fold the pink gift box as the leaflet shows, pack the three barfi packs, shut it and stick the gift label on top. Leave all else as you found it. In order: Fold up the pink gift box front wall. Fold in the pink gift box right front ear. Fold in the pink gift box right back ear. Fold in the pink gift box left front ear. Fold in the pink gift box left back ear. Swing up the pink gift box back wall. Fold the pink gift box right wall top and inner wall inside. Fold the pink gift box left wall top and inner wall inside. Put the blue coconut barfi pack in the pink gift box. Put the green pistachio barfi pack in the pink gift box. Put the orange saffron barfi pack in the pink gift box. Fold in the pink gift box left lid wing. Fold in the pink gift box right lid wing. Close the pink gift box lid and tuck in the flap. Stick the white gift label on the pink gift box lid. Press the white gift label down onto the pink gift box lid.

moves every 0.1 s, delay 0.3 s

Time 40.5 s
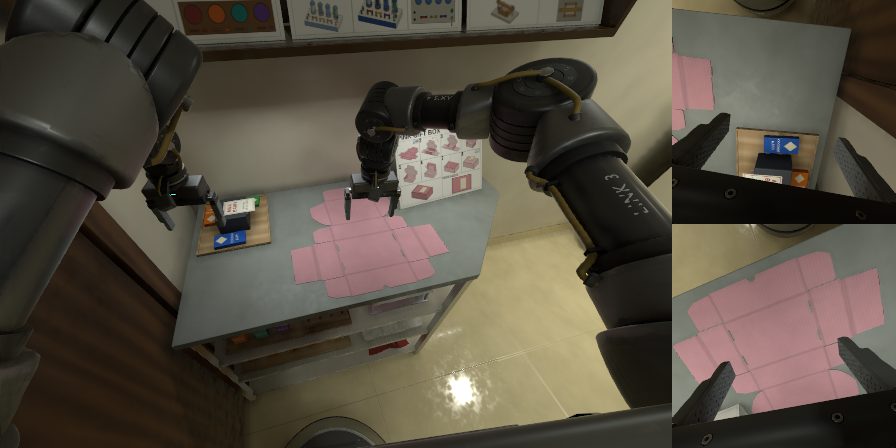C546 R522622374500600500401500488110e566535335 L415611354500600500401500489110e454514311 E494546

hold
Le496495499
Le491488496
Le486483494
Le484482493
L500499499e487486495
Le494493497
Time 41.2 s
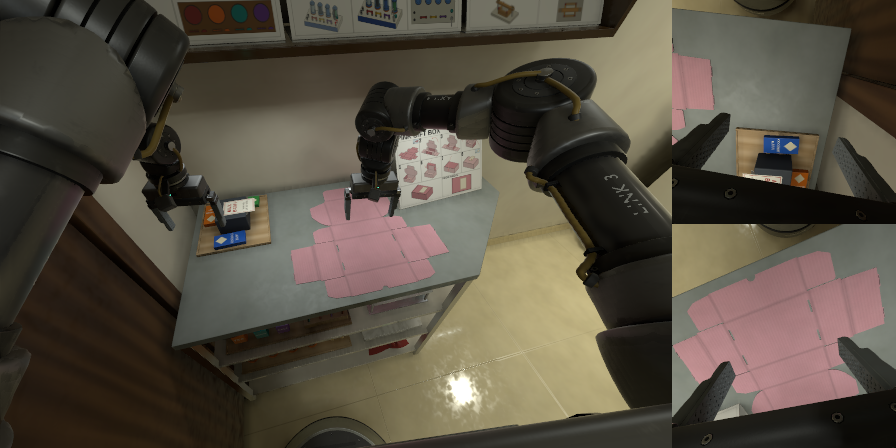C546 R522622374500600500401500488110e566535335 L415611353500600500401500489110e452512311 E494546

hold
hold
hold
hold
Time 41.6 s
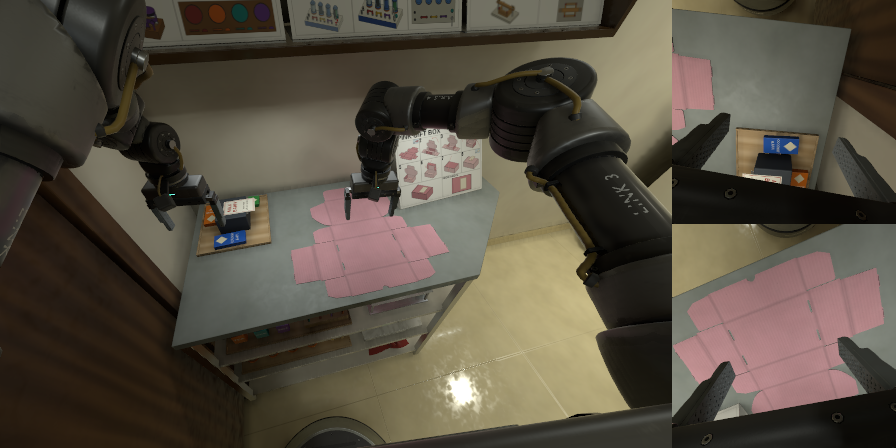C546 R522622374500600500401500488110e566535335 L415610353500600500401500489110e447506309 E494546

hold
B500500498
B500500491
B500500481
B500500472
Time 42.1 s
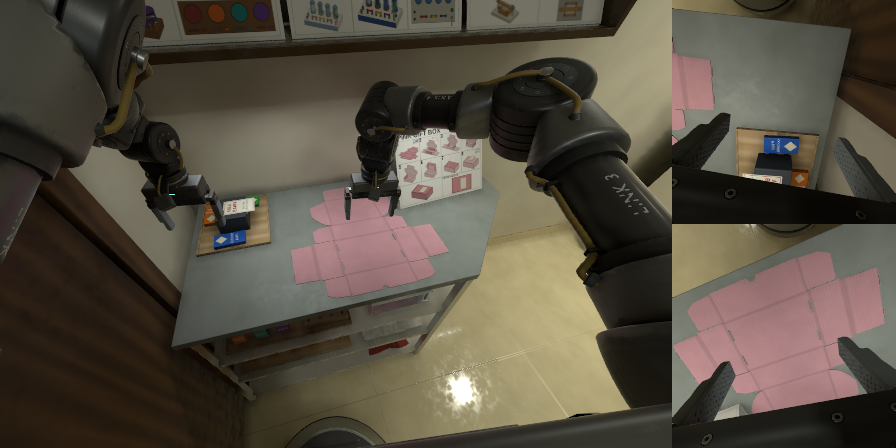C546 R522622374500600500401500488110e566535335 L415610353500600500401500489110e447506309 E494546

R503500500 L503499500 B500500464
B500500455
R502500499 L502499500 B500500448
B500500441
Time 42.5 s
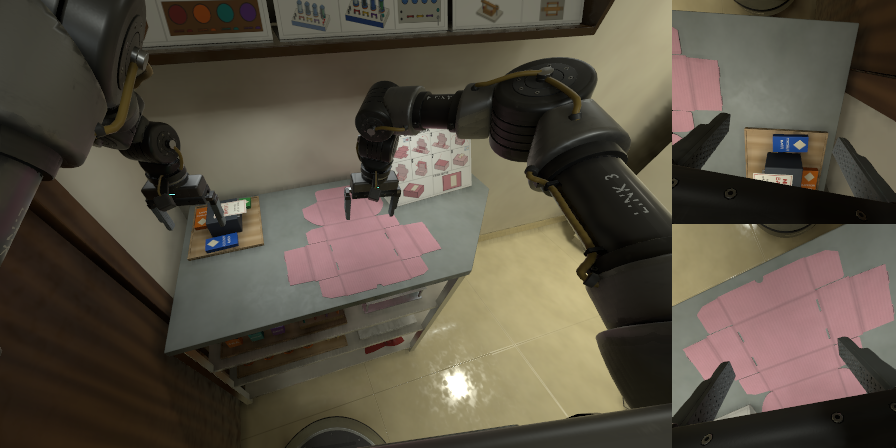C546 R522622374500600500401500488110e566535335 L415611353500600500401500489110e448506309 E494546

L501500500 B500500435
R501499500 L502500500 B500500430
B500500426
L501499500 B500500421
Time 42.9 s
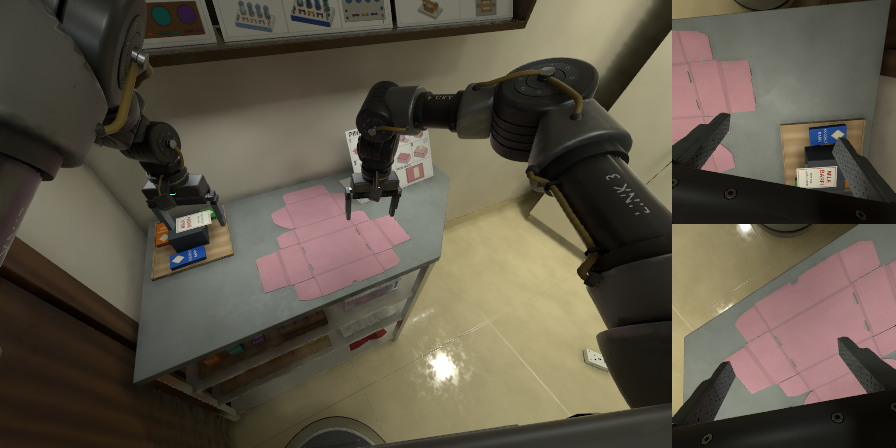C546 R523622374500600500401500488110e567535335 L416610354500600500401500489110e447506309 E494546

R502500499 B500500419
B500500418
B500500418
B500500418
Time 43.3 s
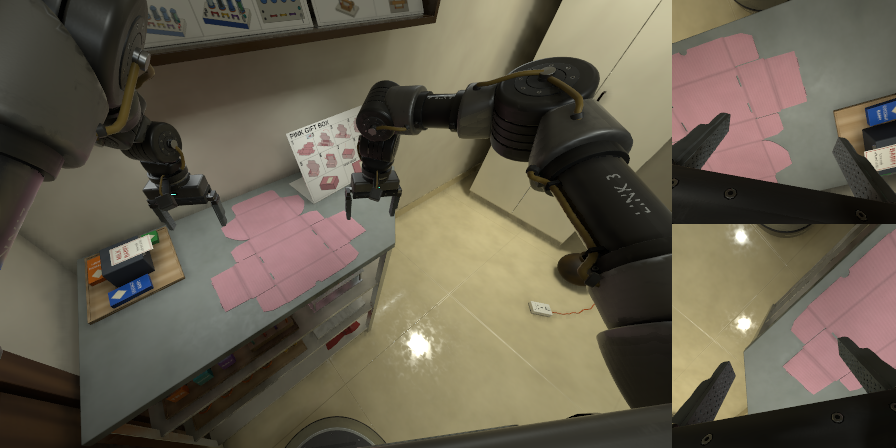C546 R523622374500600500401500488110e567535335 L416611354500600500401500489110e448506308 E494546

B500500419
B500500422
B500500425
B500500432
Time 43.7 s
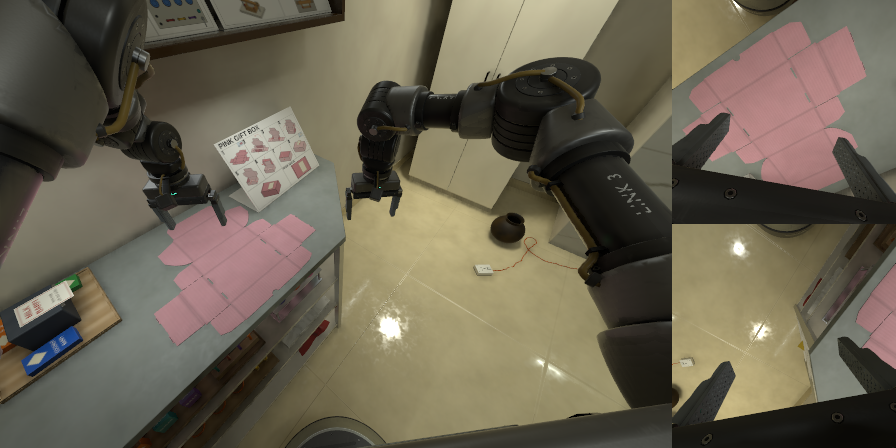C546 R523622374500600500401500488110e567535335 L416610354500600500401500489110e447506309 E494546

B500500435
R498499499 B500500442
L499500499 B500500449
B500500457
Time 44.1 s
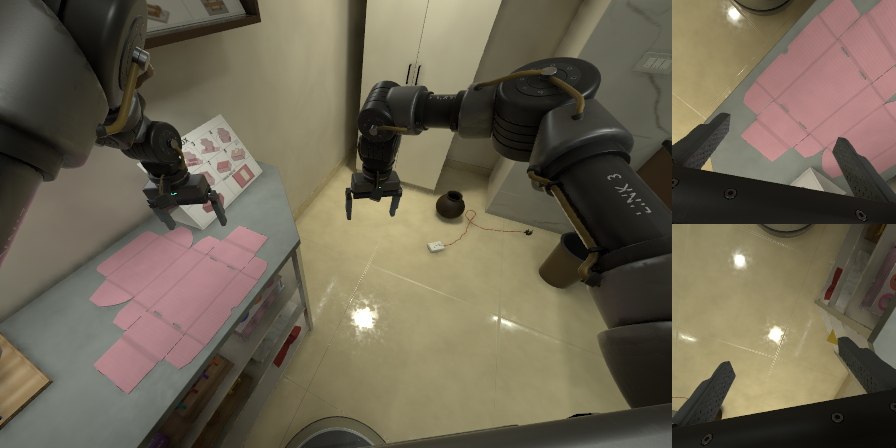C546 R523622374500600500401500488110e566535335 L416610354500600500401500489110e447506308 E494546

R499500500 L498500499 B500500465
R498500500 B500500475
L498500499 B500500483
L497500499
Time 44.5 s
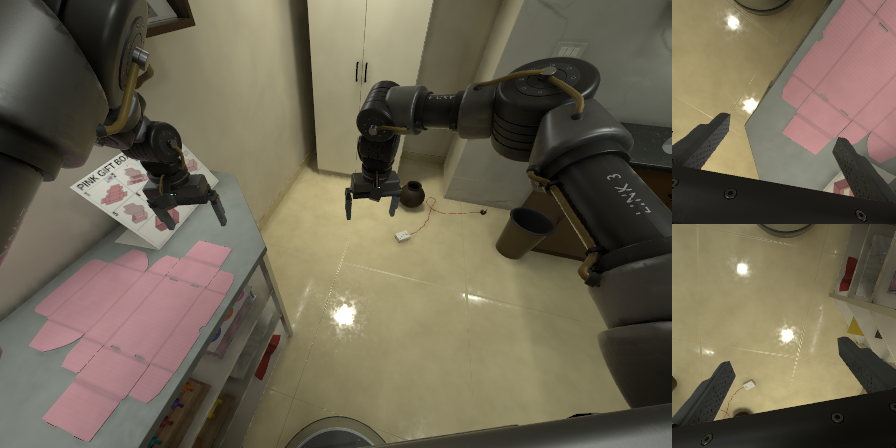C546 R523622374500600500401500488110e566535335 L416610354500600500401500489110e447506309 E494546

R498500500 L498500499
hold
hold
hold
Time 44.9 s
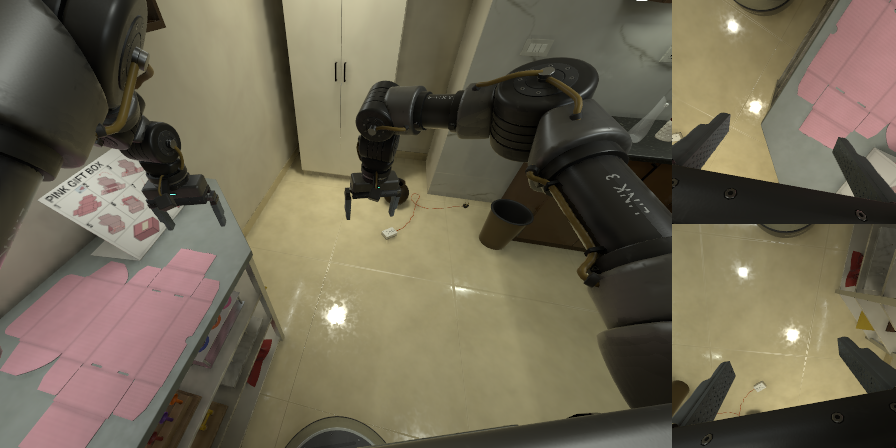C546 R522622374500600500401500488110e566535335 L415610353500600500401500489110e447506309 E494546

hold
R500501500 L500501500
R500507500e500507500 L500507500e500507500
R500516500e500516500 L499516500e500516500
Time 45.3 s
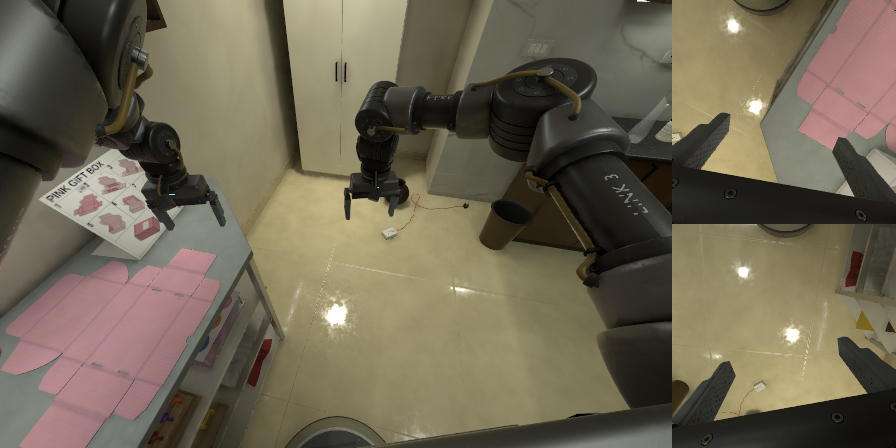C546 R522622374500600500401500488110e566535335 L415610353500600500401500489110e447506309 E494546

R500524500e500523500 L500524500e500523500
R500527500e500526500 L500527500e500526501
R500526500e500526500 L500526500e501525501
R500522500e500523500 L500522500e501523500
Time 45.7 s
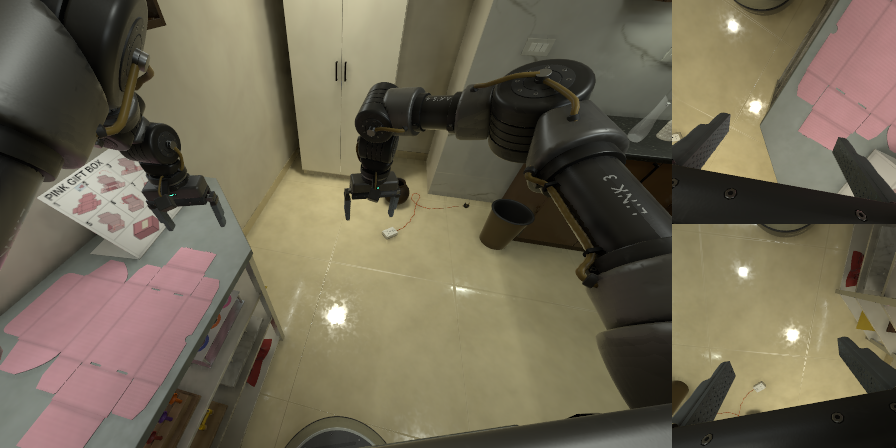C546 R522622374500600500401500488110e566535335 L415611354500600500401500489110e447507309 E494546

R500515499e500517499 L500515499e500518498
L500506499
hold
R500499500
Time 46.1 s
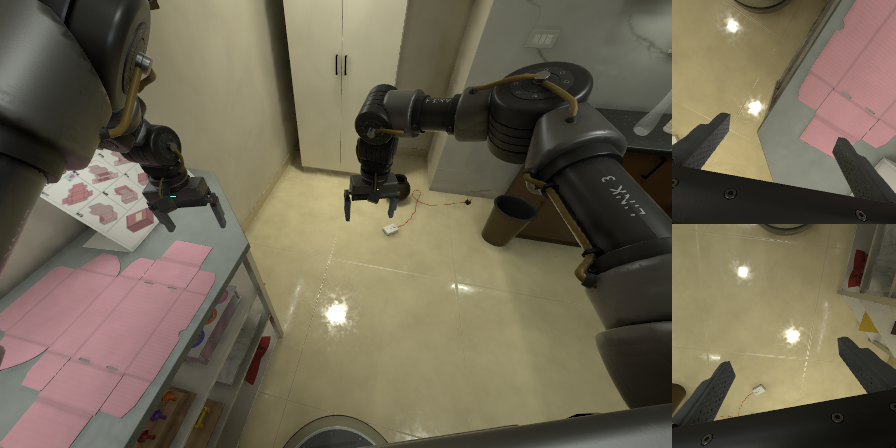C546 R522623374500600500401500488110e566536335 L415612353500600500401500489110e447507309 E494546

hold
hold
hold
hold
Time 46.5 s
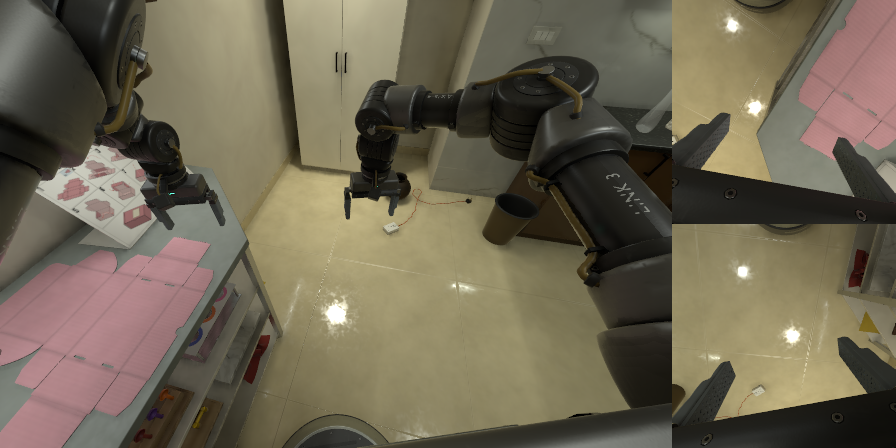C546 R522621374500600500401500488110e566534335 L415610353500600500401500489110e447506309 E494546

L499500500500499500500
L497500500499498501500
L495500499498497502500
L492499499497495502500
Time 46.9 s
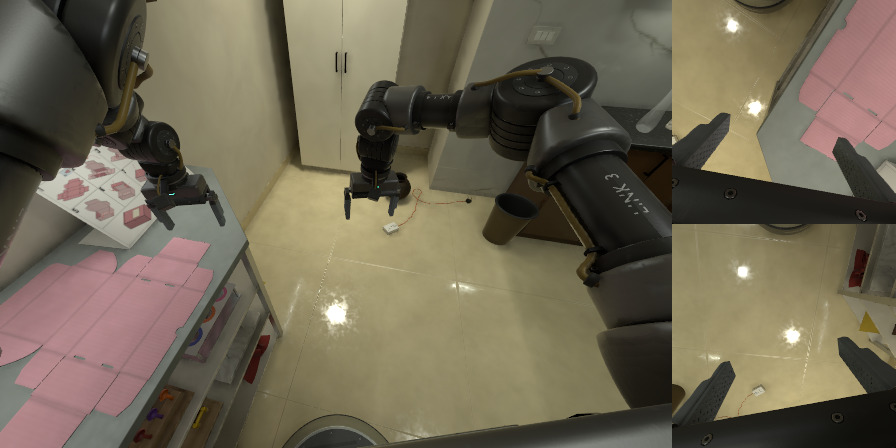C546 R522622374500600500401500488110e566534335 L415610353500600500401500489110e447506309 E494546

L490499499496494503500e500507504
L487498500496492504500e501509505
L486498499495491505500e501510505
L484497499495490506500e499509505
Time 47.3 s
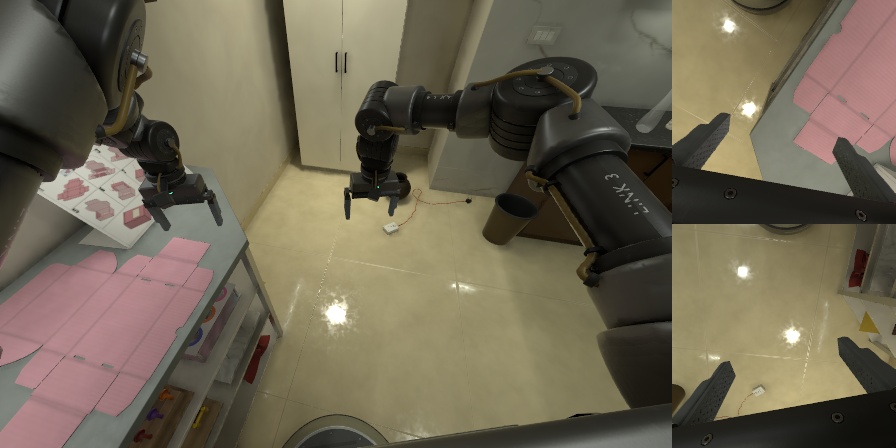C546 R522622374500600500401500488110e566534335 L413610353498600497401497483110e446507309 E494546

L482497498494489508500e499510505
L480496497494488509500e499512506
L478494497493487511500e499514506
L477493496493486512500e499516507
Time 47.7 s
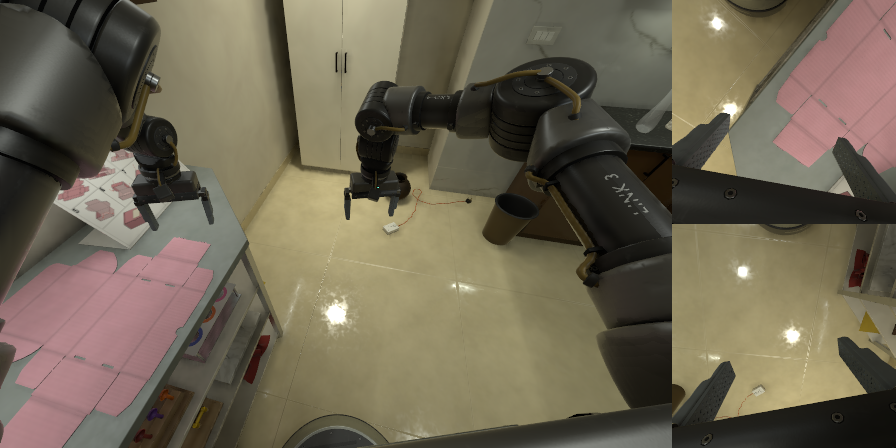C546 R522622374500600500401500488110e566535335 L407609353491599489405489472110e446511311 E494546

L476491496493485515500e499516507
L475489496493485517500e499517507
L474486496493485519500e499519507
L474483496494484522500e499520507
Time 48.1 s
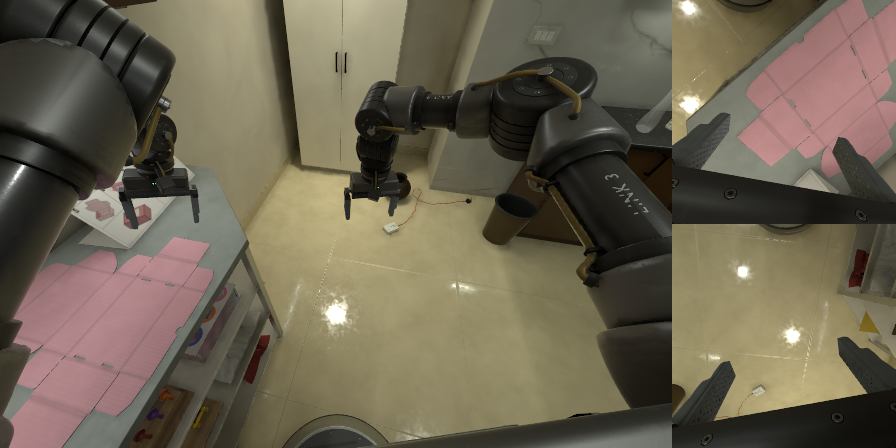C546 R522622374500600500401500488110e566535335 L398607351479595477415471456110e446516314 E494546

L474480496495484525500e499521507
L475477497496485528500e500524507
L476474499497486530500e498524507
L479470501498487533500e498523506
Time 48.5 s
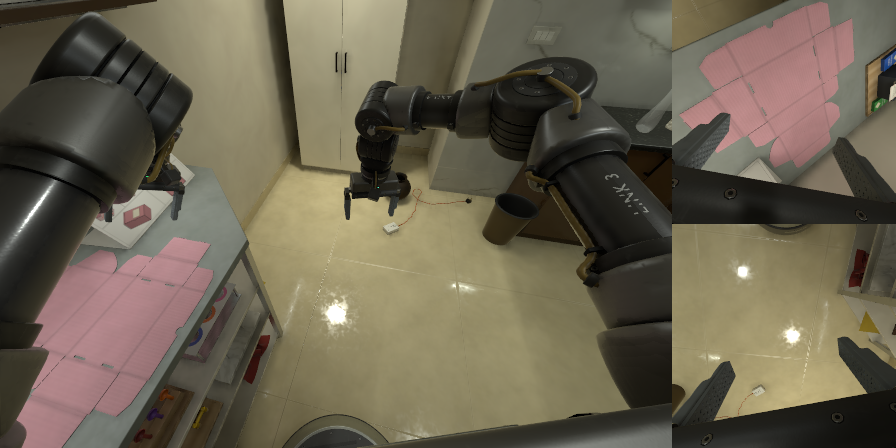C546 R522622374500600500401500488110e566535335 L387601350461584462438445444110e445523316 E494546

L481466502499489537500e499525504
L486462505501492541500e502529506
L490459508503495545500e500531505
L496456511504498548500e499532504
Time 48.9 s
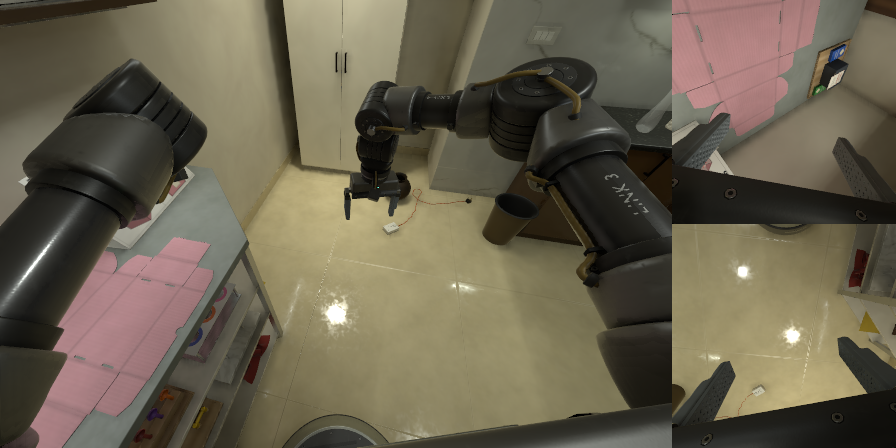C546 R522622374500600500401500488110e566535335 L378589350438560449479425438110e445532319 E494546

L501455513503502552500e499538503
L506457512501505552500e500541502
L509464507498506546500e500539499
L508471501494504539500e500538499
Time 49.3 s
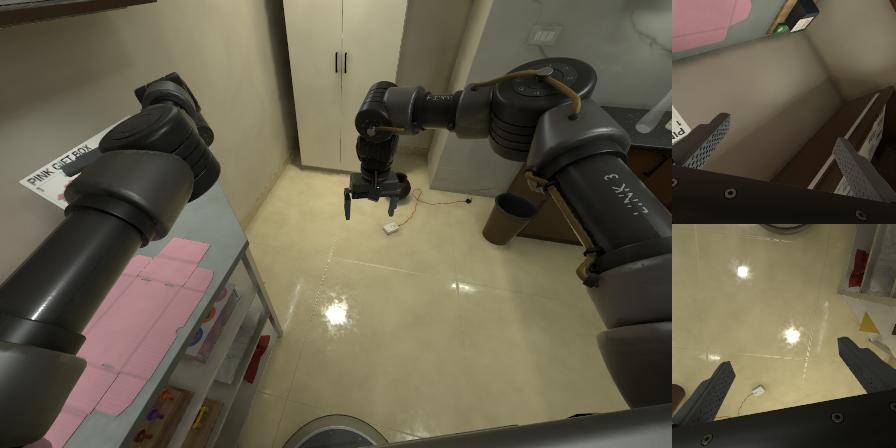C546 R522622374500600500401500488110e566535335 L375573353417515446530431434110e444543321 E494546

L506476495491500532500e501537498
L506479491490496527500e501536496
L510479490491493525500e501535494
L516480491491493524500e503535494
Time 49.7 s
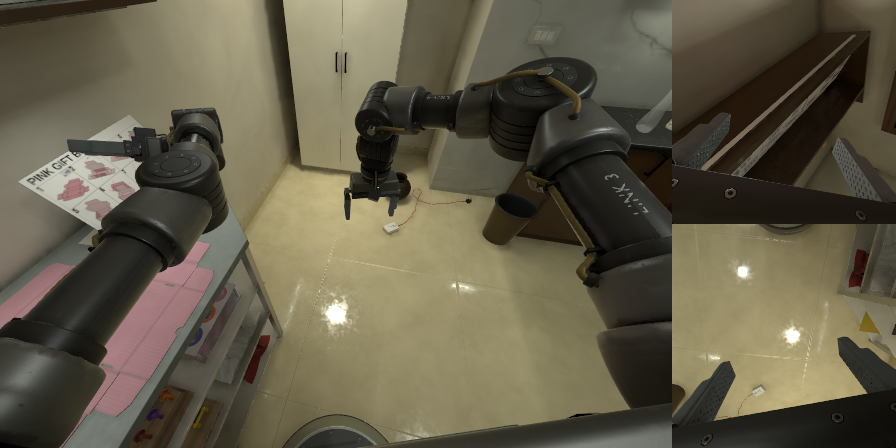C546 R522622374500600500401500488110e566535335 L378559356421461453561456434110e445558321 E494546

L523480492492494523500e503535491
L529481493494495523500e504536490
L535483495497498524500e504535489
L537486496500503525500e500536487
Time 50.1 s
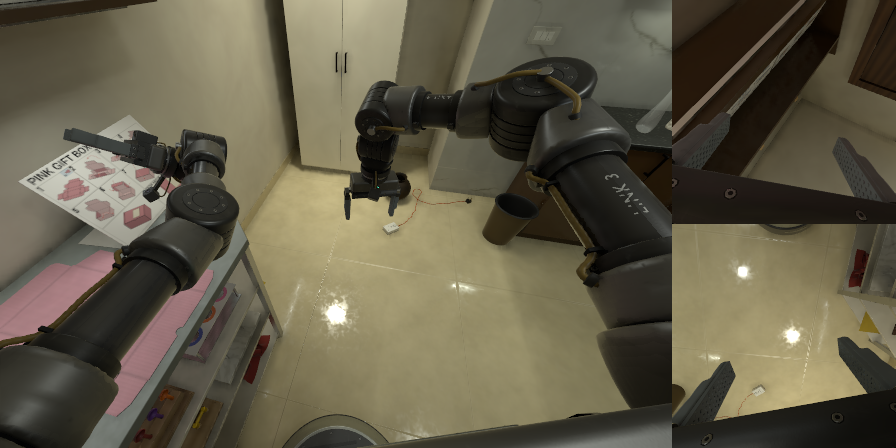C546 R522622374500600500401500488110e566534335 L383550352443431455578473443110e445572319 E494546

L534489499503511527500e495535487
L527491503506523530500e486533487
L518491510507539535500e476532487
L509490518505552536500e467528488
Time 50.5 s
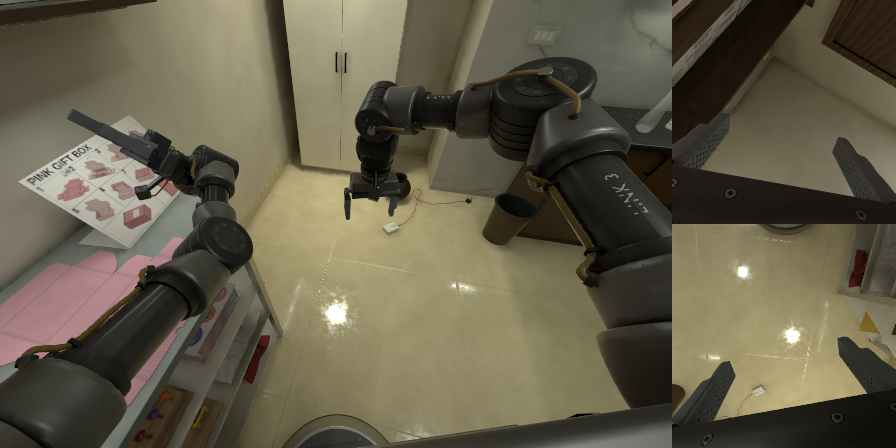C546 R522622374500600500401500488110e566535335 L397544351469415457582499443110e447586315 E494546

L506491527499559536500e462525487
L507493534492562534500e458523486
L509497539484562532500
L511502542475563530500
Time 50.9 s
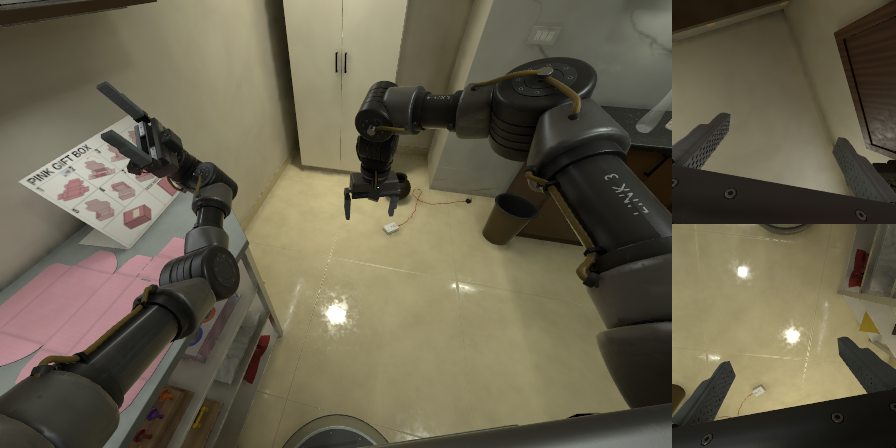C546 R522622374500600500401500488110e566535335 L404541356488409461530534411110e439598310 E494546

L510507544466560527500
L506512542458554524500
L500515536455543520500
L495517528456531515500
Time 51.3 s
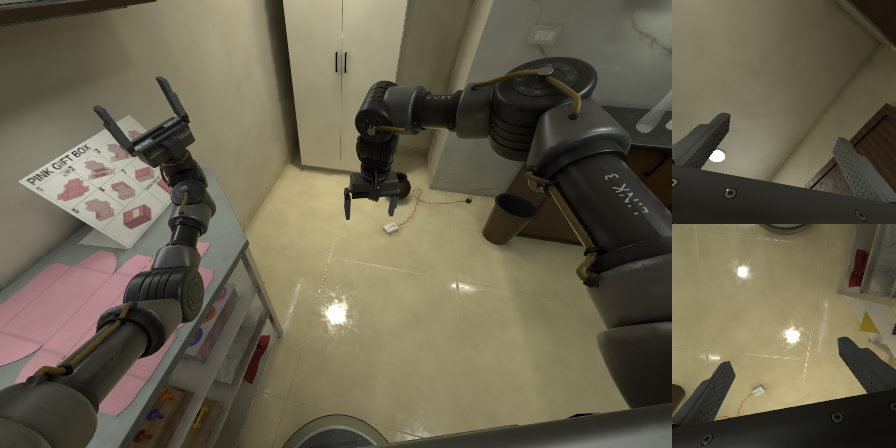C546 R522622374500600500401500488110e566535335 L408540372506401488440506420110e422606304 E494546

L493518521458521511500
L495519516459514510500
L499521512461510510500
L505524510462507510500
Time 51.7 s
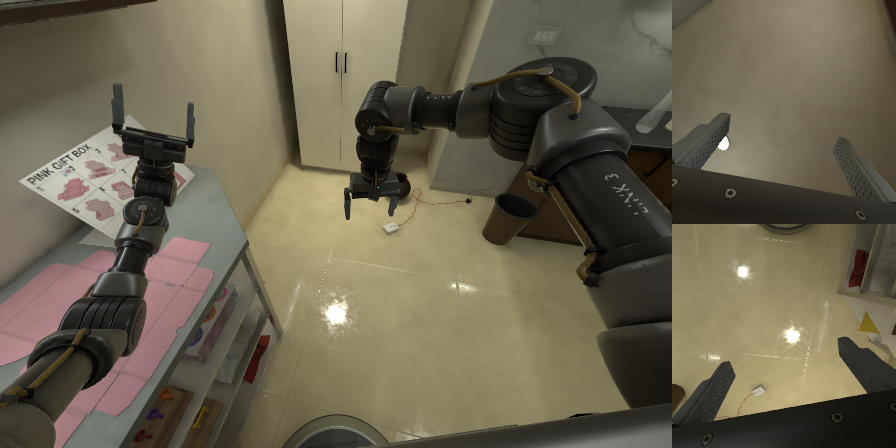C546 R522622374500600500401500488110e566535335 L408547385535413534413457477110e399611292 E494546

L512528508464504510500e462483479
L521532506465503512500e466478485
L529536504467502515500e471473492
L535540502469501519500e478471500
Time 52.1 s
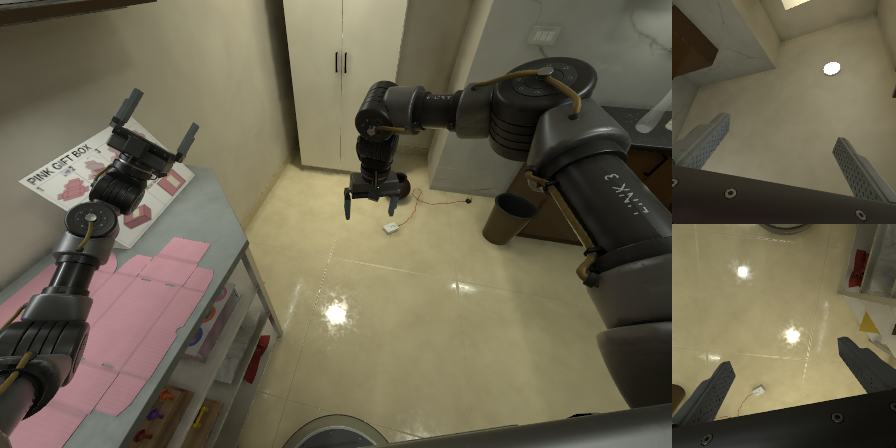C546 R522622374500600500401500488110e566535335 L408556390550445567418445517110e381609281 E494546

L536543499472500522500e483468507
L532543495475499525500e487466511
L523541492479498526500e490465513
L513537490483497526500e492466513
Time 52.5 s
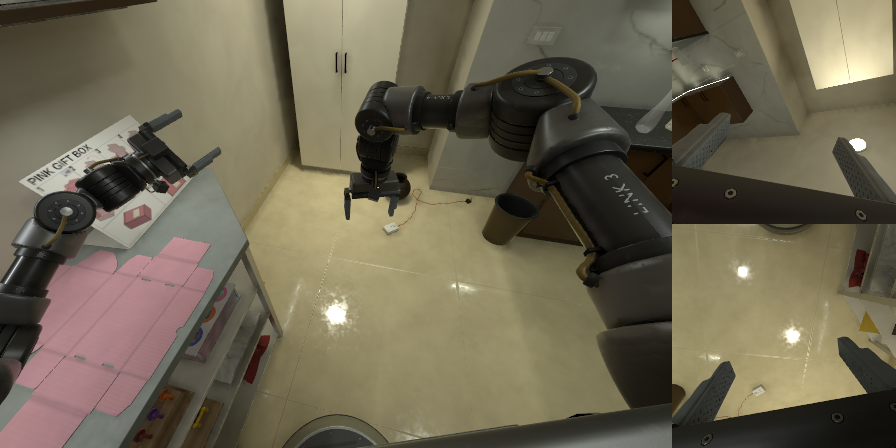C546 R522622374500600500401500488110e566535335 L420572392559491580431443544110e369600277 E494546

L503533489486496525500e494469512
L494529488489495525500e495470510
L486525488491495525500e496471509
L481520489492495524500e496473507
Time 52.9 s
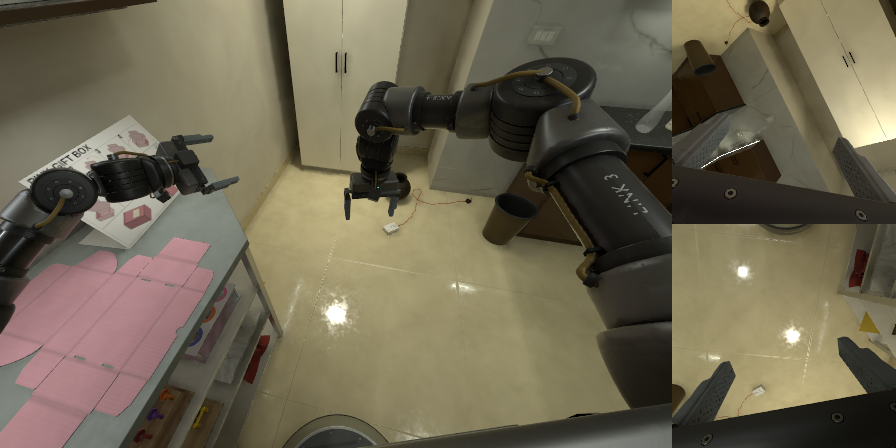C546 R522622374500600500401500488110e566535335 L428588389551532579450436559110e365587281 E494546

L477516489494494522500e497475506
L476512490496494520500e497478504
L474509491497494519500e497480503
L475504492498495517500e499482503
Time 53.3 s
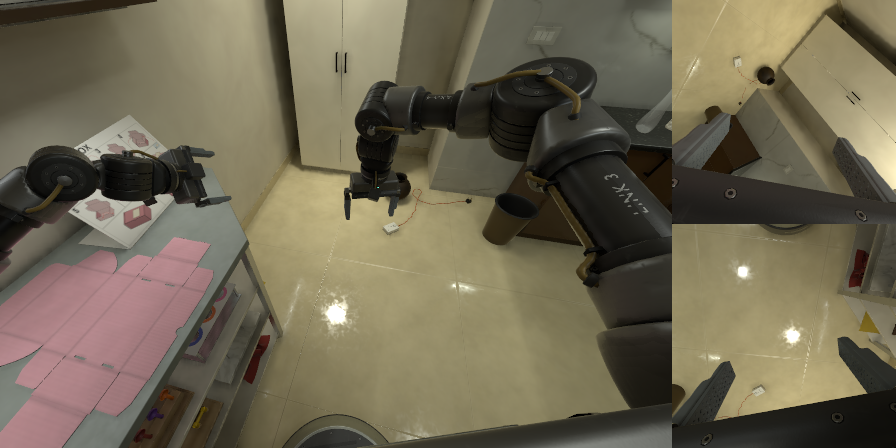C546 R522622374500600500401500488110e566535335 L422598384531556577468430564110e363576284 E494546

L476502493498495515500e499484503
L478501493499496514500e500486502
L480499494500496512500e500487501
L484498495500497510500e500489501
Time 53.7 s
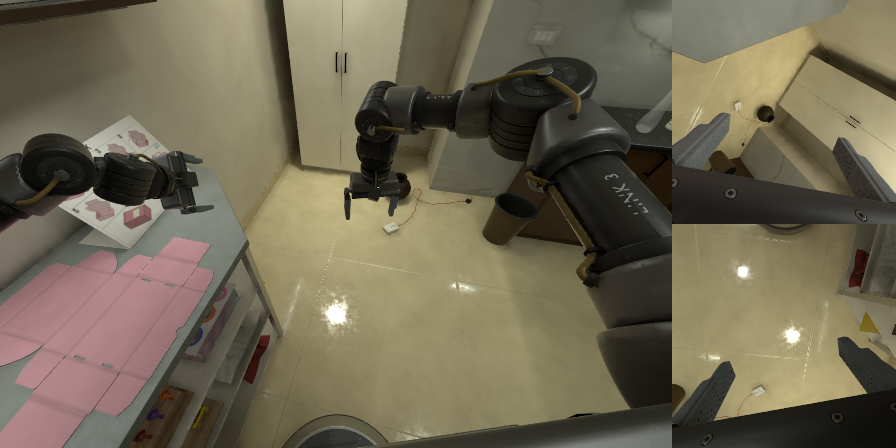C546 R522622374500600500401500488110e566535335 L412601381509564576481426564110e362568285 E494546

L487498496500497508500e501492502
L490498497500498506500e500494501
L494499498
L497499499500500502500
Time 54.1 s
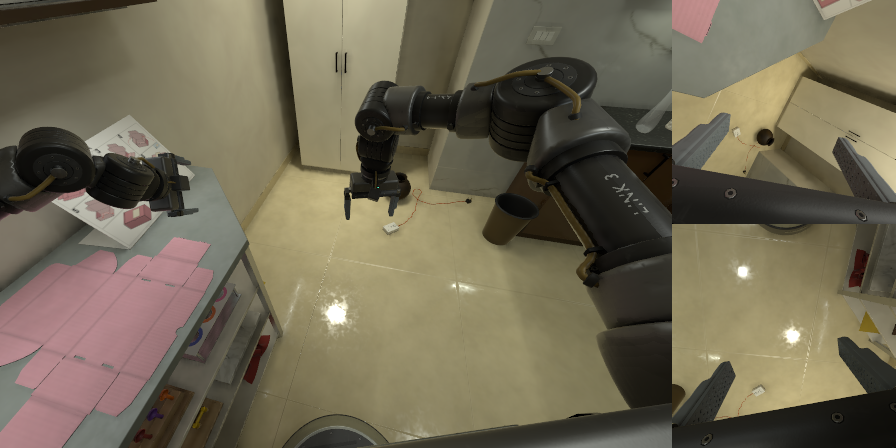C546 R522622374500600500401500488110e566535335 L404600378495565576490424564110e361563286 E494546

hold
hold
hold
hold
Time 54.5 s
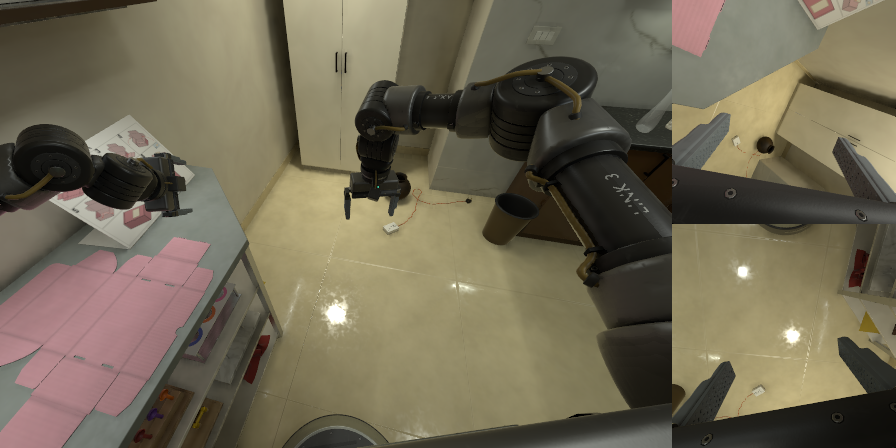C546 R522622374500600500401500488110e566534335 L402600378491564576493423564110e361561285 E494546

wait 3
R495503486500489500460 L516507495494500497460
R490507473500478500460 L532516490488501495460e519490522
R487509463500470500460 L545521486484502494460e524480528
R487509461500468500460 L548523485483502494460e525474528
R486509460500467500460e501498500 L550524484482502493460e527472526
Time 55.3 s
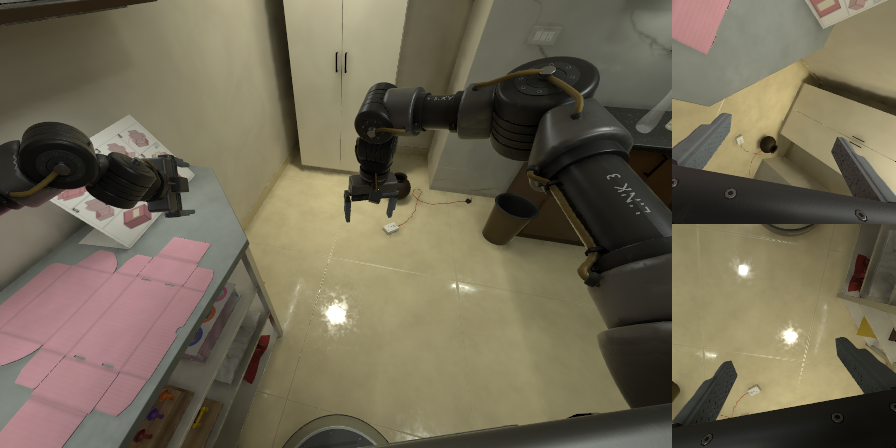C546 R521622370500600500402500479099e567534335 L406602377493568573491427568100e362561287 E494546

R485509459500467500460e498499500 L549525483482503492460e529474525
R484510459499466500460e495500500 L548525483481503492460e531482524
R485509460499466500466e491499500 L548524484482503493461e532496523
R485510459499466500500e487499500 L549525484482502493500e532506523
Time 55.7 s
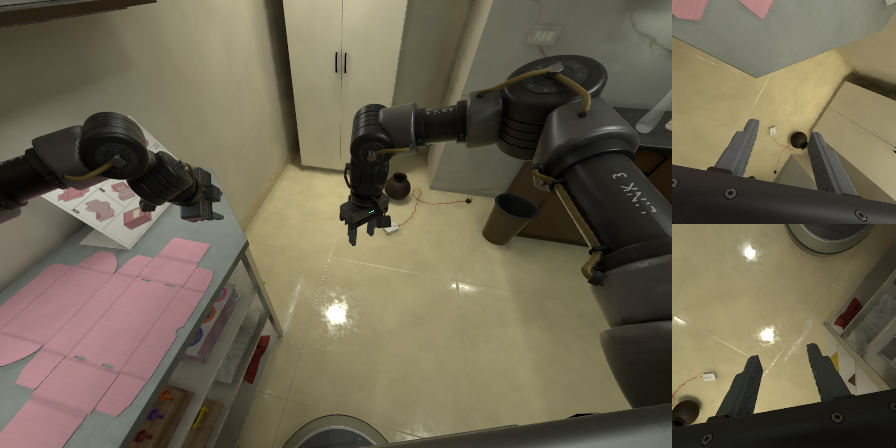C546 R515627355500600501421501439041e568534335 L425612371502583555487446583046e372552298 E494546

R486510460500467500500 L549525483482502492500
R485510459500467500500 L550525483481503492500e535509520
R485509459500467500500 L549525484482503492500
R486509461499469500500 L545522486484502493500e535508516
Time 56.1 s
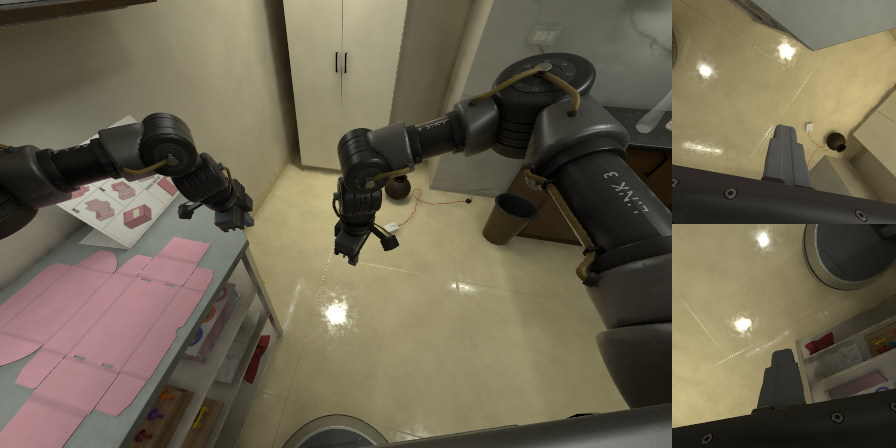C546 R509630338500600500458500409000e564533335 L445622364513594533486469594000e384549307 E494546

R488508467499473500500 L539520486486502494500
R492505479499483500500 L525511492491502496500
R497502491500493500500
hold
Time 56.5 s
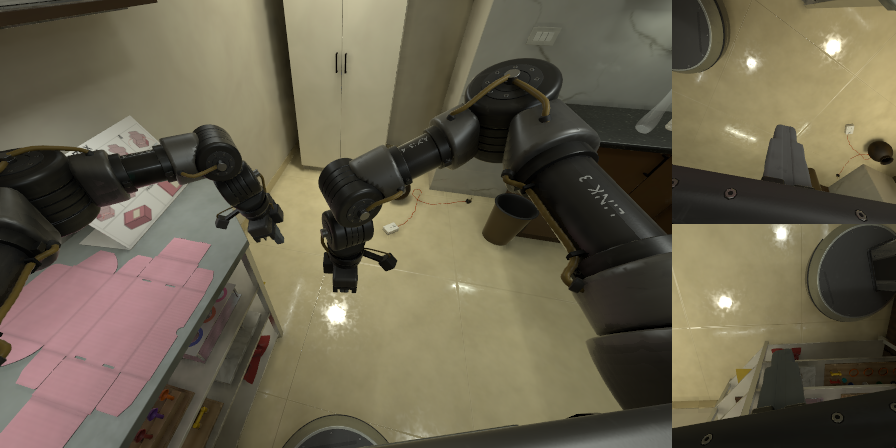C546 R504635323500600500501500400000e556535335 L464632358524597509487494599000e399554315 E494546

L499500499
hold
hold
B503500499
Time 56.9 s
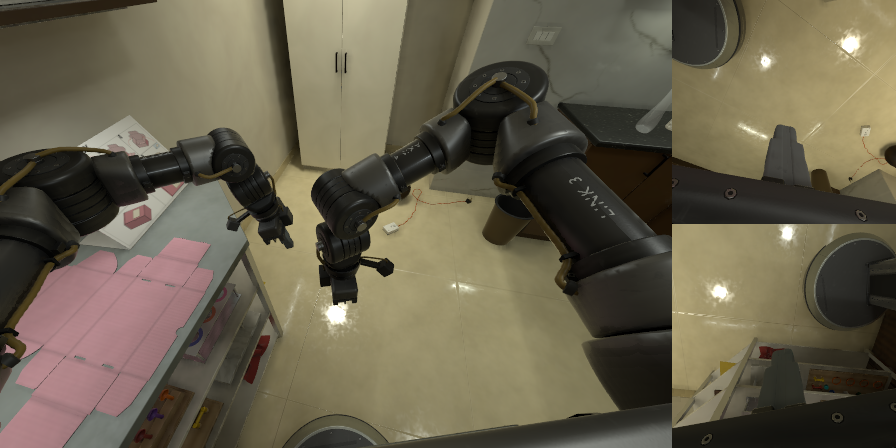C546 R502635319500600500512500401000e553536334 L468634357526596503489500599000e404555317 E494546

B511500499
B522500498
B533500497
B543500496
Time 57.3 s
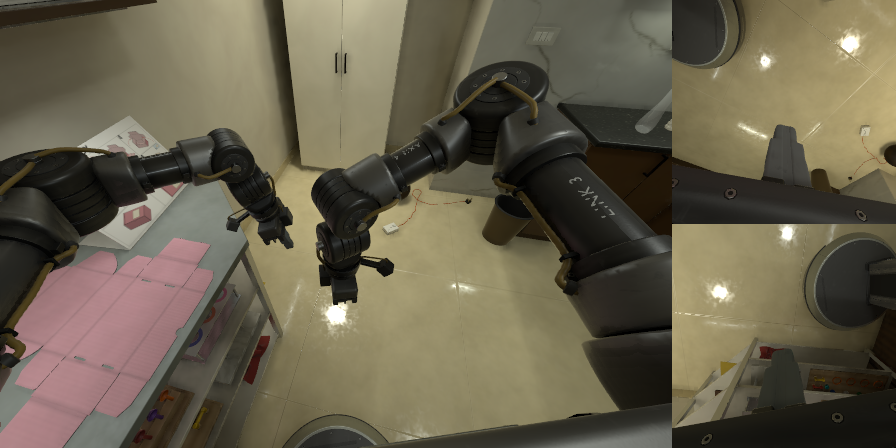C546 R502635319500600500512500401000e553536335 L468634357526596504488499599000e404555317 E494546

B551500496
B557500495
B562500494
B565500494
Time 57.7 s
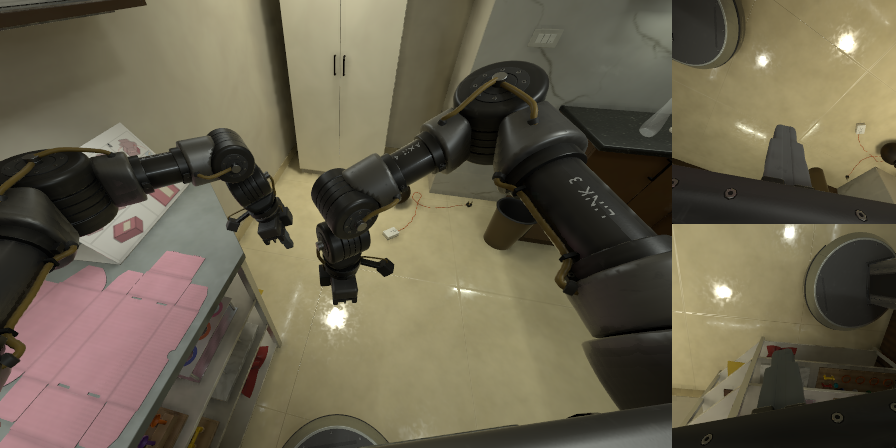C546 R502635319500600500512500401000e553536332 L468634357526596504488499599000e404555314 E494546

B564500494
B561500494
B556500495
B549500495
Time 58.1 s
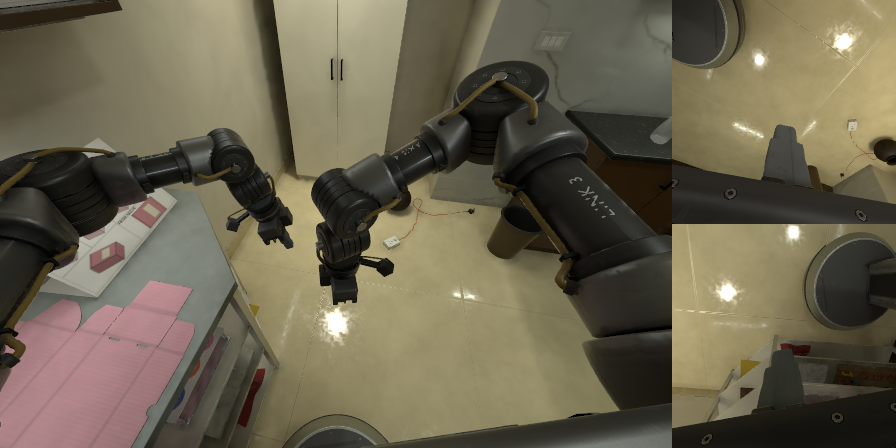C546 R502635319500600500512500401000e553536331 L468634357526596503488500599000e404555313 E494546

B541500496
B531500497
B520500498
B508500500
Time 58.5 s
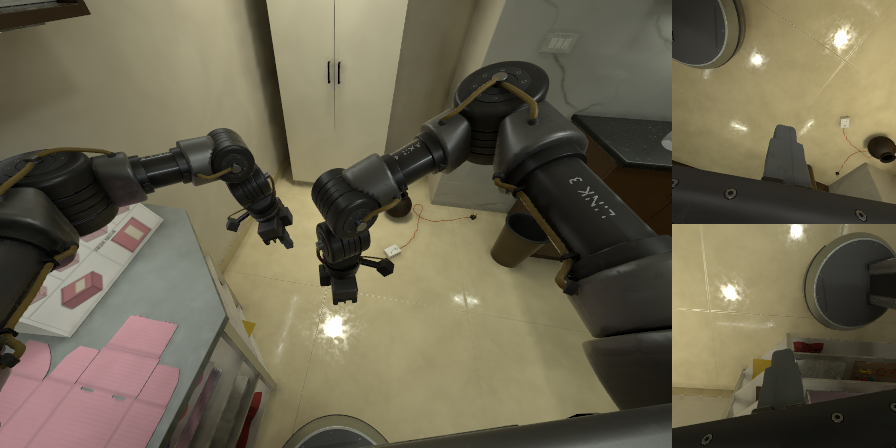C546 R502636319500600500512500401000e553536332 L468634356526596503489500599000e404555313 E494546

B501500505
B499500512
B500500521
R498500501 B500500529
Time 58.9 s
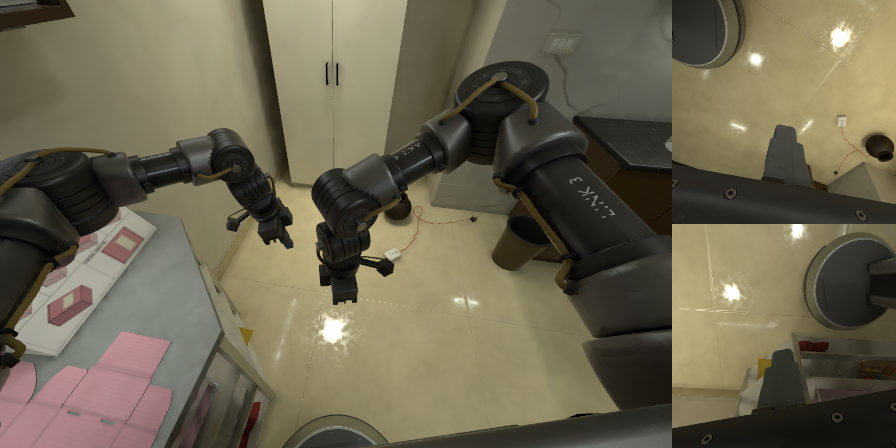C546 R502636318500600500512500401000e553535333 L468634356526596503489500599000e404555315 E494546

B500500536
B500500542
L499499498500499500500 B500500549
L499499498 B500500556
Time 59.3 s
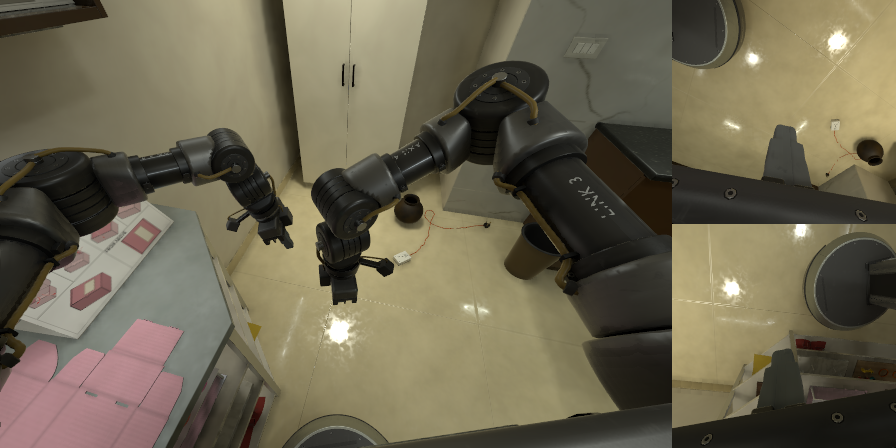C546 R502635319500600500512500401000e554536334 L468634357526596503488500599000e405555318 E494546

B500500562
R499500501 B500500567
B500500571
R499500500 B500500575
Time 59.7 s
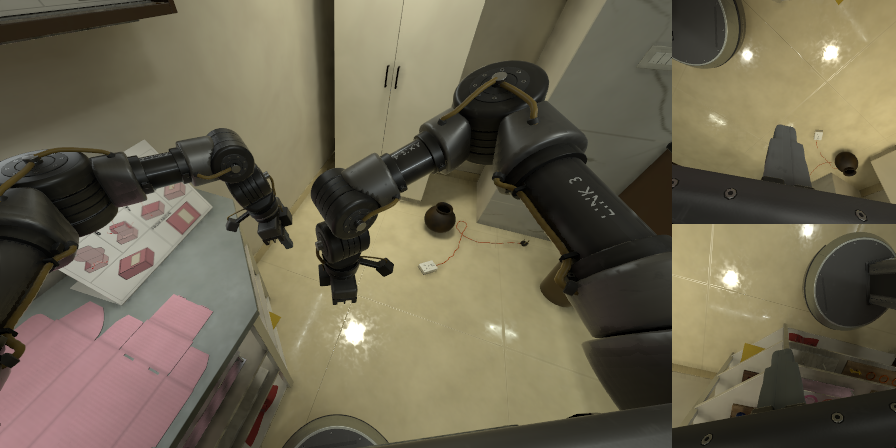C546 R502635319500600500512500401000e555536334 L468634357526597504488500599000e406555319 E494546

B499500580
L499499498 B499500580
B500500583
B500500584
